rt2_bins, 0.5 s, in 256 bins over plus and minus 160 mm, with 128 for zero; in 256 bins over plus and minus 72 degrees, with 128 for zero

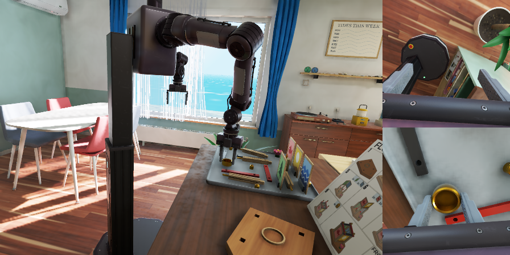R 310 -335 39, 0 0 -100, 61 -79 0, 47. L 302 237 217, 0 0 -100, 94 -35 0, 110. Base. Camera -296 -1068 422, 47 85 -25, 88 -47 7

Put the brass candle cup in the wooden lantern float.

0 95 47 154 128 128 123 182 128 128 128 128 128 128 0 128 128 128
